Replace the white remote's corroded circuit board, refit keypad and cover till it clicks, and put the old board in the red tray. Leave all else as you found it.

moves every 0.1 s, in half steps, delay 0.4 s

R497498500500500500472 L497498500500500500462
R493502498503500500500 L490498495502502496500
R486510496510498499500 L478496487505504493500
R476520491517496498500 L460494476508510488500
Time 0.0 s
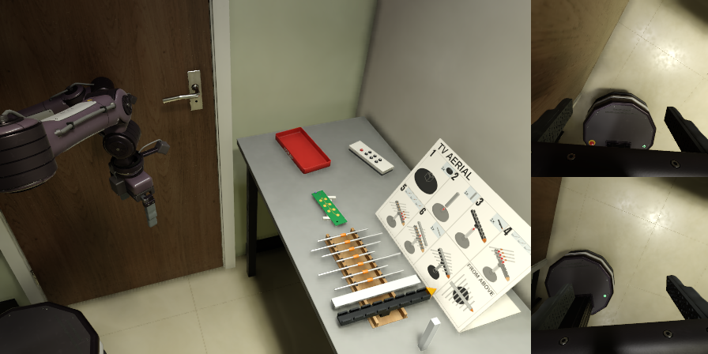C543 R430700436500600500569500428110e415602369 L389731530500600500569500428110e307694495

R470526489524494500500 L444492464511516482500
R468528491524494500500 L441494464513520481500
R468526496521494500500 L451498471511524485500
R469524501518494500500 L460502479509526489500
R467528502518494500500e440632465 L463504479508528491500
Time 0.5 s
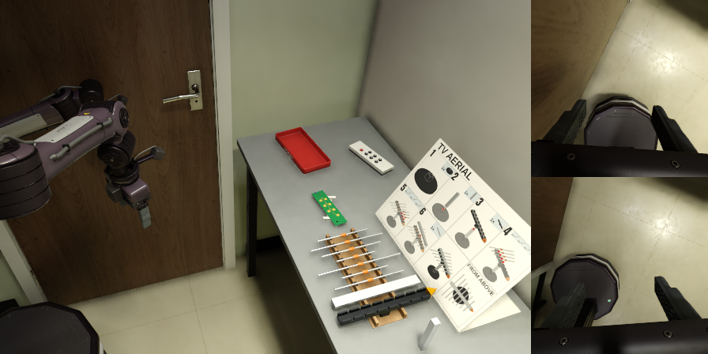C543 R428704435500600509571506430082e413609362 L384731526507600504565499424072e300698492

R455538500521494503500e424598465 L462506478508534491500
R442542500523494501500e419562462 L460510476511542491500
R437542507520494501500e436526466 L465514478510546494500
R437540516513492502500e464510481 L473516481510546496500
R436540527505494503500 L483518483508544501500
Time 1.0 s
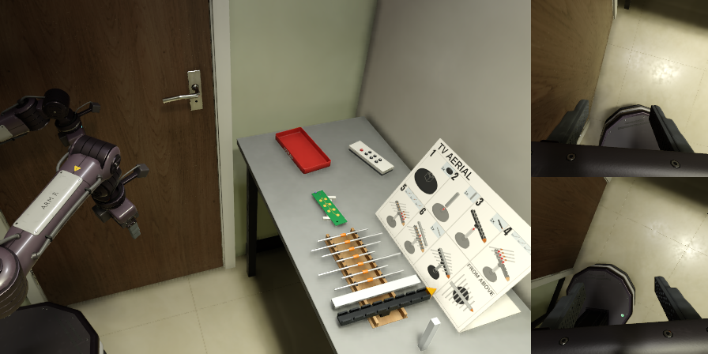C543 R419712434498596529575521437082e400646346 L372731519522597510544499410072e280704483

R441536533497496503500e524504516 L487520488507542502500
R453524531493496501500 L492518491507536502500
R460518527490496501500 L495516491505530503500
R462518523490498501500e553498542 L495514491505528503500
R466516522487500501500e534538548 L496516490504526505500
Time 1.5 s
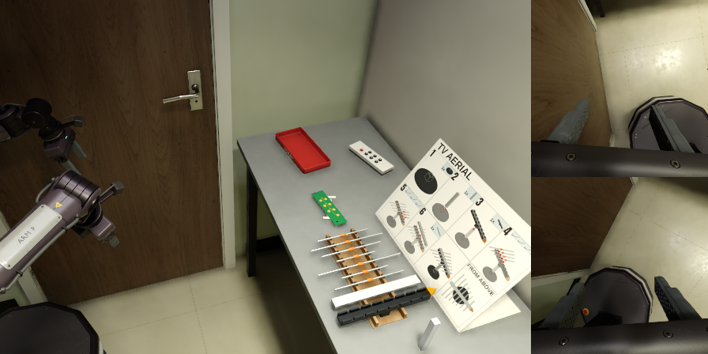C543 R402724438493591540578530444082e387655339 L364735513529595508503507400072e269703473

R464516523486500502500e515576559 L499518490504526505500
R466516527484498500500e508586570 L503516492505526506500
R467516529485498498500e519562576 L503516492504526507500
R470516529485498498500e542524578 L503518492504524507500
R471516528485498498500e560494583 L506518492504522507500
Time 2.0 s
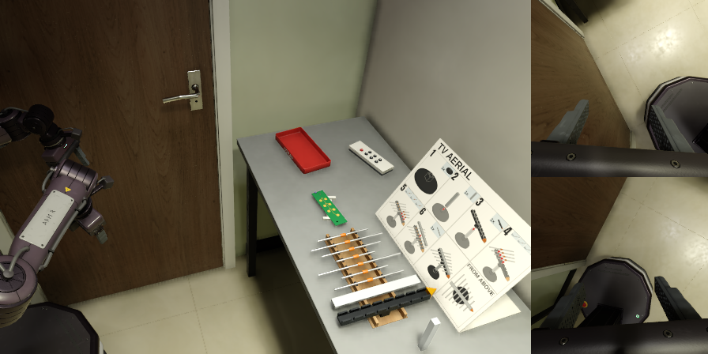C543 R392729445492595530579524443082e399657349 L364740510528596504474512404072e270703471

R471514525485498498500e564476588 L506518492504524507500
R471518525483500496500e562468598 L511520491502526511500
R468522528482498495500e552470611 L514524488502528514500
R470524526483498493500e536472614 L518526487502528514500
R476522521485498492500e522476601 L521528484502528517500
